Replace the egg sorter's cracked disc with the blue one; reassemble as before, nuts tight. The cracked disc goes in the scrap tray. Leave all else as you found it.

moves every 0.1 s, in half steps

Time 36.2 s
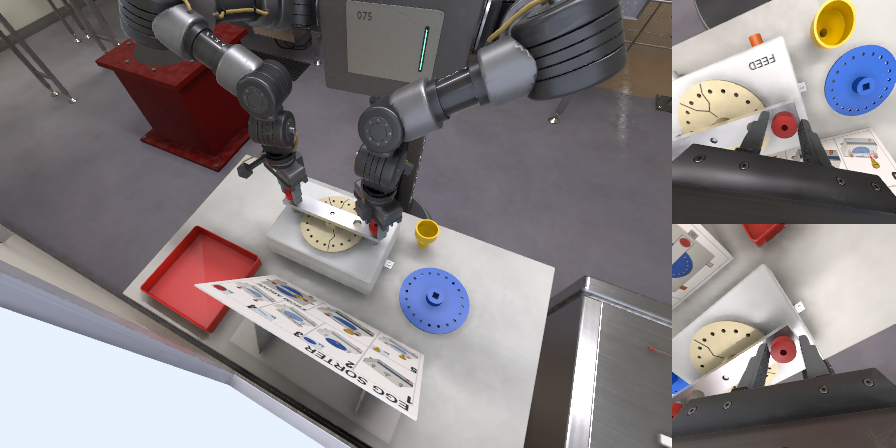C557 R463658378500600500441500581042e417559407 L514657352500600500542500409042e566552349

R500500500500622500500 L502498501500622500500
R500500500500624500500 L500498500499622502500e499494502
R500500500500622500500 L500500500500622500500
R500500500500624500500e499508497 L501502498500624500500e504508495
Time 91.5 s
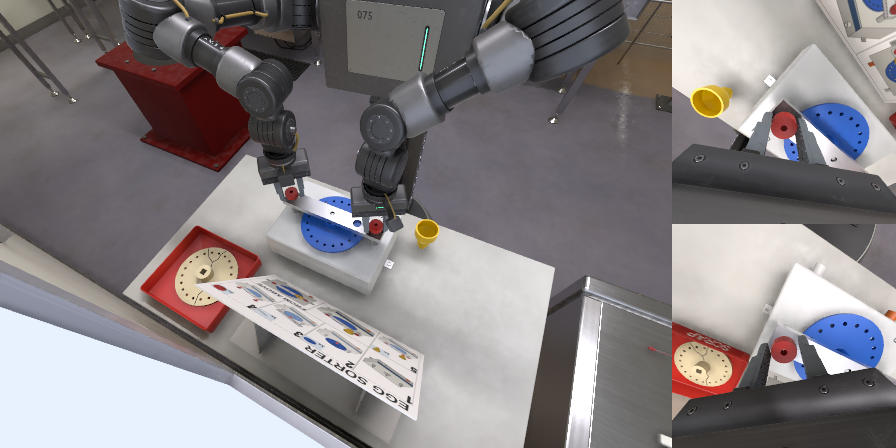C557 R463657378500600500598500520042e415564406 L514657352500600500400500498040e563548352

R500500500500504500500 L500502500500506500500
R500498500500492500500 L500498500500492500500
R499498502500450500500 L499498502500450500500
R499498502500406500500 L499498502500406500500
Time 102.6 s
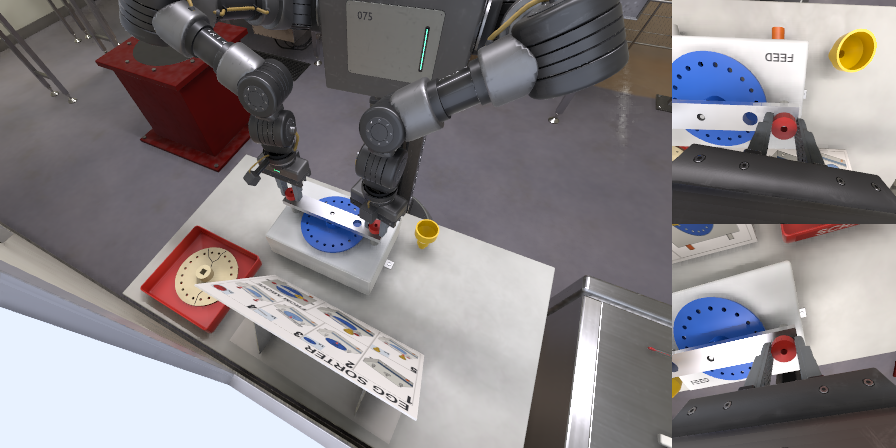C557 R463657378500600500417500556031e418558407 L515658352500600500571500430030e565551350

R500500500500624500500 L499500502500624500500e497494503
R500500500500622500500 L499500502500622500500
R500500500500622500500 L499500502500622500500e500500500
R500500500500622500500 L499500502500622500500e500500500
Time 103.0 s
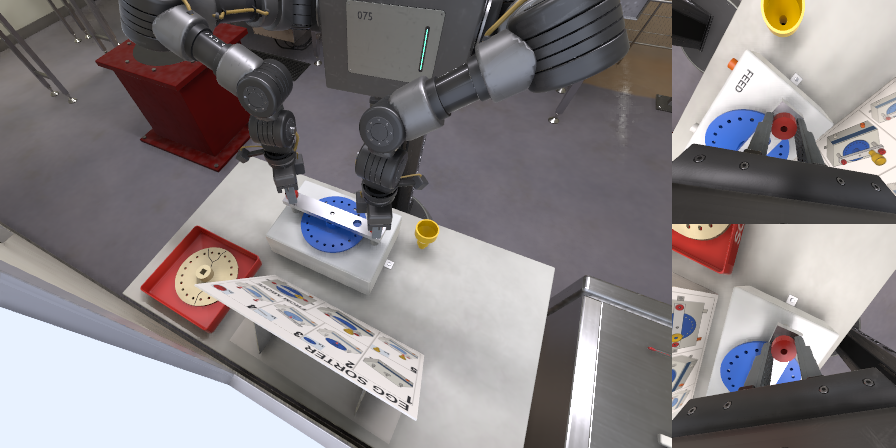C557 R463657378500600500492500600031e417560407 L515658352500600500489500401030e565550350

R500500500500624500500 L499500502500622500500e500500500
R500500500500624500500 L499500502500624500500e501506496
R500500500500622500500 L499500502500622500500
R500500500500624500500 L499500502500624500500
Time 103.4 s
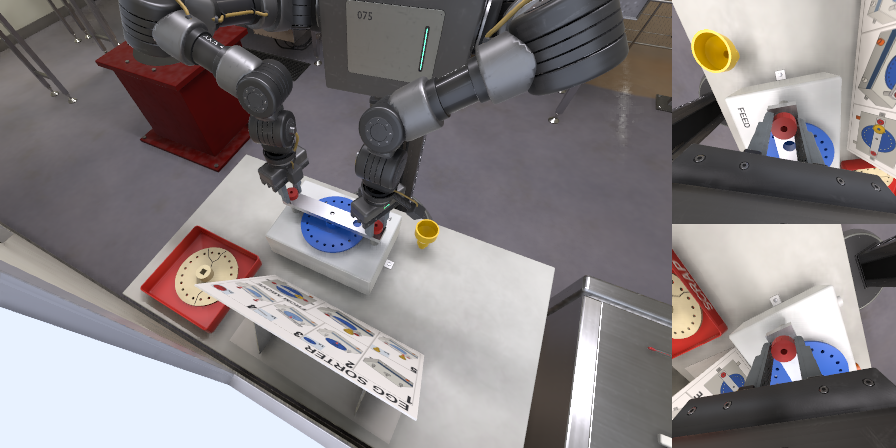C557 R463657378500600500573500568031e415563406 L515658352500600500416500446030e564550350

R500500500500616500511e496510499 L499500502500616500512
R500500500500574500500 L499500502500574500500
R500500500500528500500 L500498500500528500500
hold
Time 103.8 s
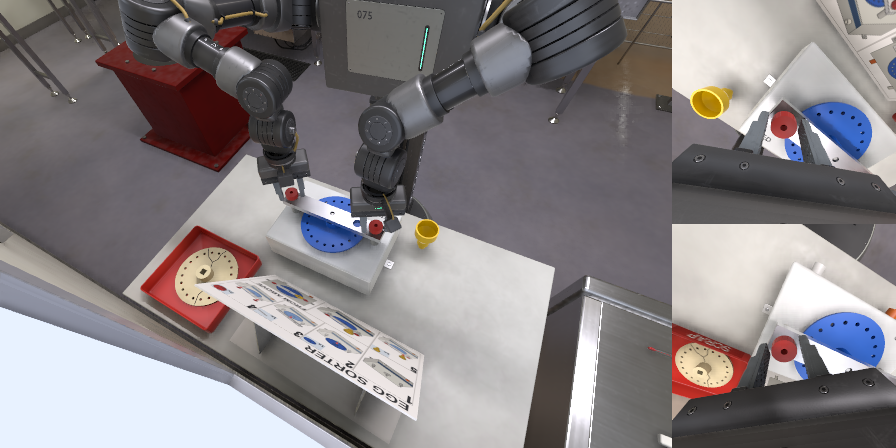C557 R463657378500600500598500520042e415564406 L514658352500600500400500499042e563548352

R500500500500492500500 L501500498499492502500
R499500502500450500500 L500500500500450500500
R499500502500404500500 L500500500500404500500
R500500500500382500500e506484500 L500500500500382500500e509516490
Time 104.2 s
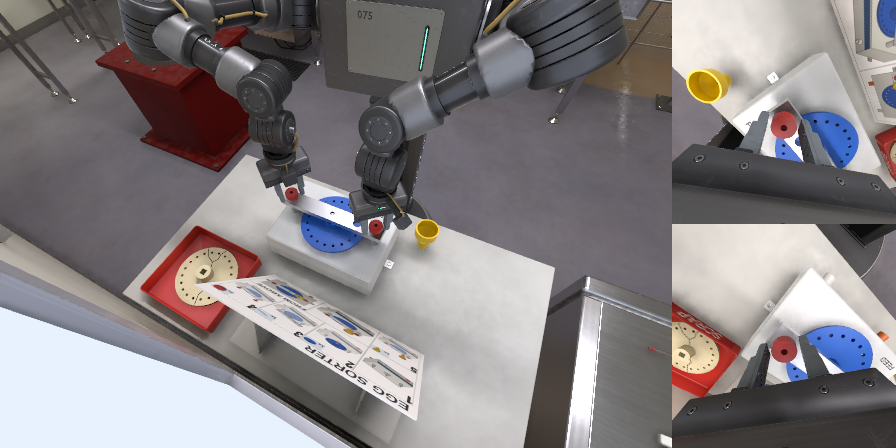C557 R463657378500600500585500552042e415564406 L514658352500600500407500464042e564550350

R500500500500378500500 L502500501500378500500
R502500501500378500500 L500500500500378500500
R502500501500378500500e506486500 L500500500500378500500
R500500500500378500500 L500500500500378500500
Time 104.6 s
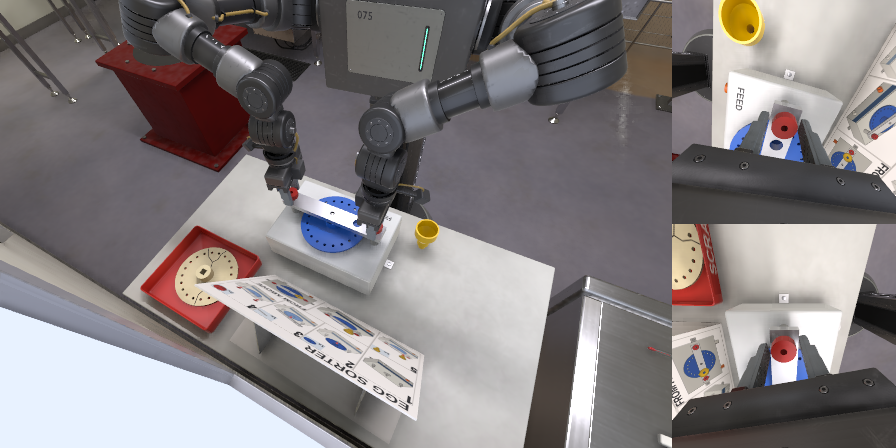C557 R463657378500600500514500599042e416561406 L514658352500600500468500405042e567554348

R500498500499376502500 L500500500500376500500
R500500500500376500500e508486501 L500500500500376500500e507518492
R500500500500378500500 L500500500500378500500
R500500500500378500500 L500500500500378500500
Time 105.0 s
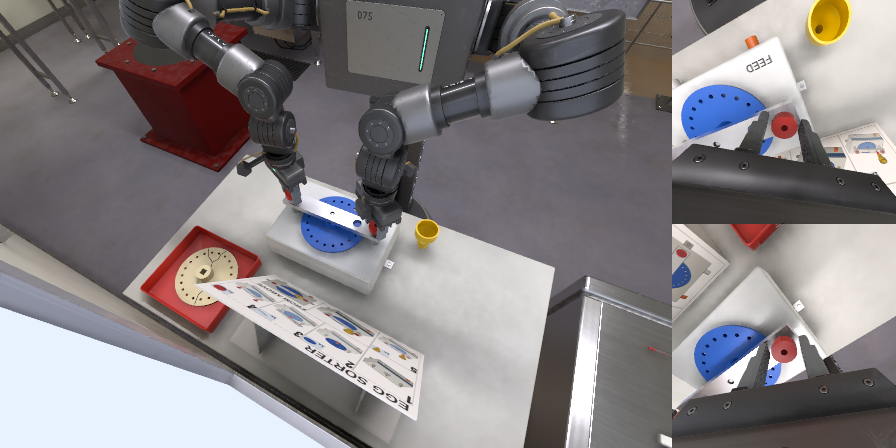C557 R463658378500600500431500573042e418558406 L514658352500600500554500416042e568558346

R500498500500376500500 L500500500500378500500
R500498500500378500500e508484502 L502500501501376498500e504514493
R500500500500378500500 L502500501501376498500
R501500503500378500500 L499498502500378500500
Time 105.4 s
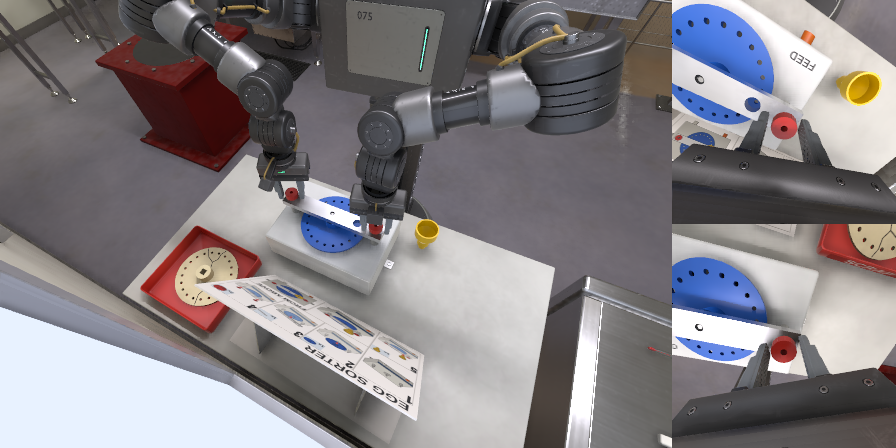C557 R463657378500600500400500492042e419555406 L514658352500600500599500490042e569562344

R499500502500376500500e506486502 L500500500500378500500
R500500500500378500500 L500502500500378500500
R501500498500376500500 L500500500500376500500e497498501
R500500500500378500500 L500500500500378500500e497490503
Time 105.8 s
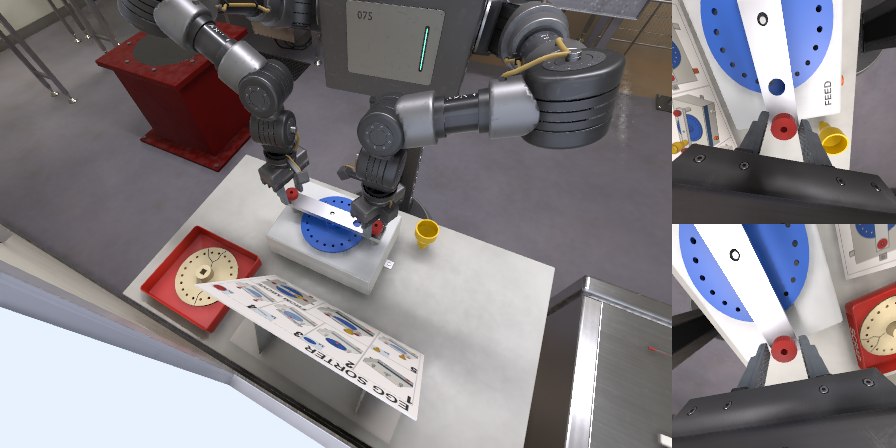C557 R463658378500600500444500417042e421553407 L514658352500600500570500572042e570565343

R499498502500378500500 L500498500500378500500
R499498502500376500500e510484501 L499500502500376500500e497498503
R500500500500376500500 L500500500500376500500e497494503
R503500499500378500500 L500500500500378500500
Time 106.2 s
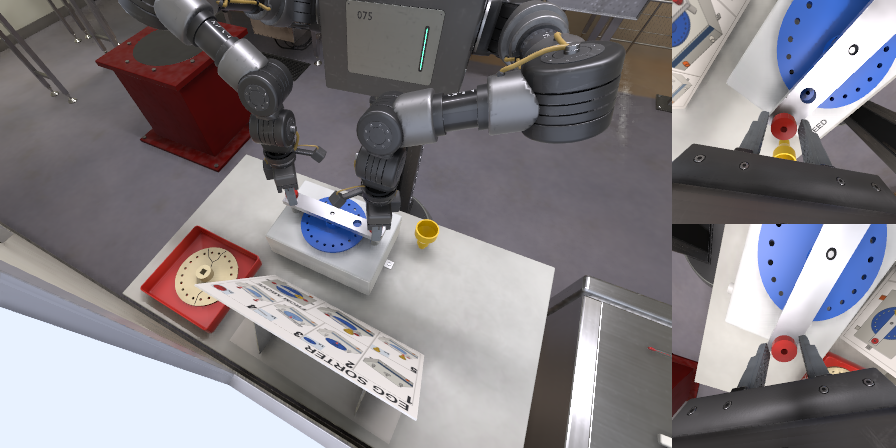C557 R463657378500600500530500405042e423550407 L514658352500600499488501599042e570564343

R500500500502388501483 L501500503502386501482
R500500500502426501500 L502500501502426501500e503508497
R500500500500470500500 L501500498500470500500
hold
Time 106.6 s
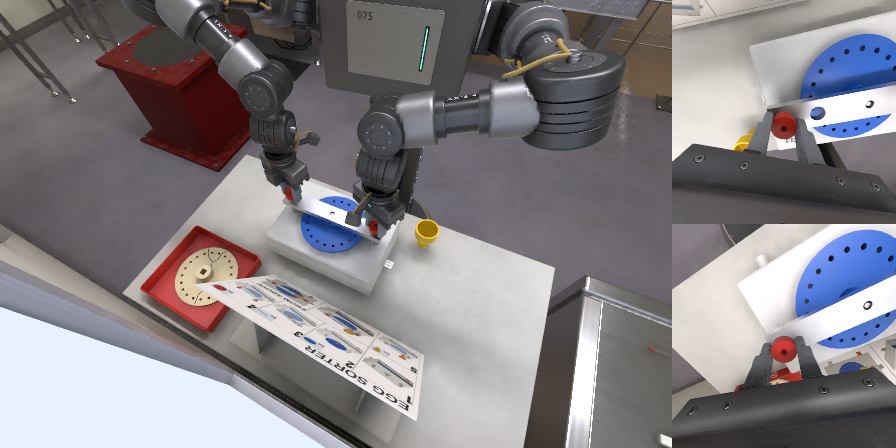C557 R463657378500600500576500435031e424549407 L515658352500600500437500578031e571566343

R500500500500498500500
hold
hold
R500500500500502500490 L499500502500500500490
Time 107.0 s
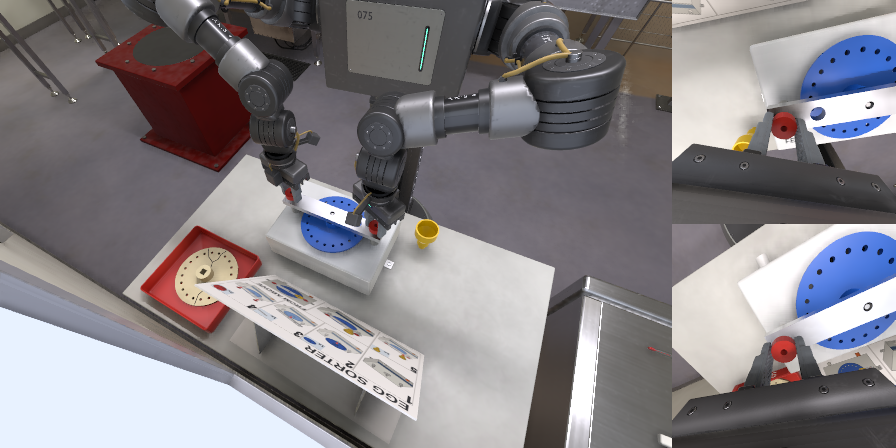C557 R463657378500600500576500435031e424549407 L515658352500600500437500578030e571566343

hold
hold
R500500500500548500500e497500501 L499500502500550500500
R500500500500598500500 L499500502500600500500
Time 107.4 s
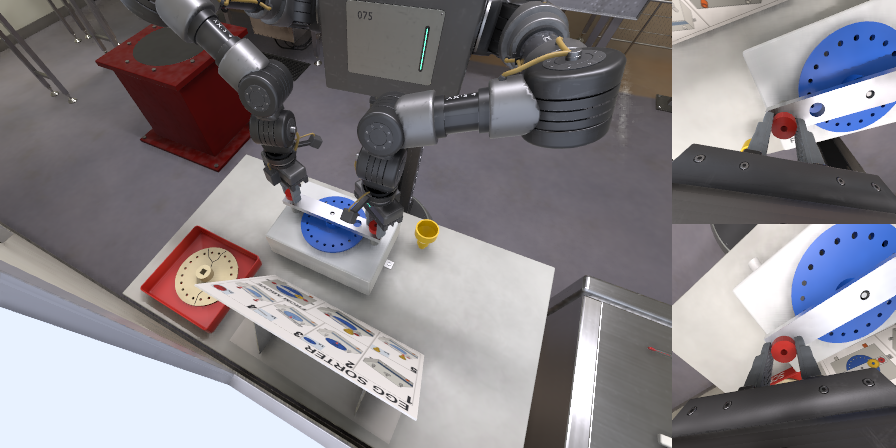C557 R463657378500600500559500419030e424549407 L515658352500600500457500590030e570566343

R500500500500620500500 L499500502500620500500
R500500500500624500500e491510501 L499500502500622500500e494480506
R500500500500624500500 L499500502500624500500
R500500500498624499500 L499500502500624500500
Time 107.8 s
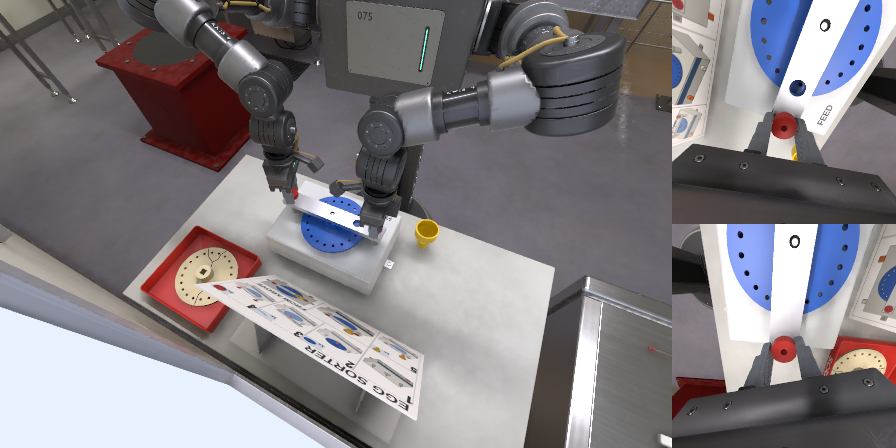C557 R463657378500600500474500404030e422552407 L515658352500600500544500590030e570562344

R500500500498624499500e490512499 L499500502500624500500e493478508
R500500500500622500500 L499500502500622500500
R500500500500622500500 L499500502500622500500
R500500500500624500500e491512501 L499500502500624500500e493478510
